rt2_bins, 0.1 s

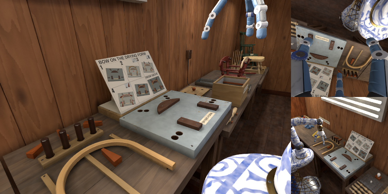R 309 -160 402, 0 0 -100, 0 100 0, 142, tips 0 -82 147, 71 41 147, -71 41 147. Base. Camera 95 321 414, 75 -55 -37, -61 -79 -6

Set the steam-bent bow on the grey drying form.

0 128 128 128 128 128 128 0 128 128 128 128 128 128 128 128 128 130 126 133
